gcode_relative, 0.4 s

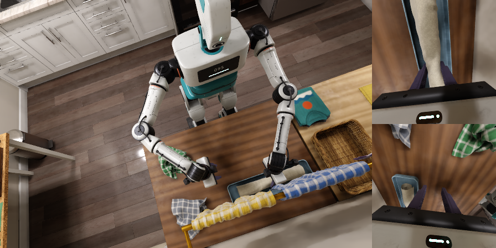R 549 -177 921, 1 34 -94, -100 3 0, 50. L 682 73 841, 28 0 -96, 96 -2 28, 40. Base. Camera 658 -225 1976, -37 -1 -93, 33 93 -14

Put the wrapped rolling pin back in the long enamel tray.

T2 G91 G1 X-8.5 Y0.7 Z-10.1 A0.2 B1.8 C0.0 S34.9
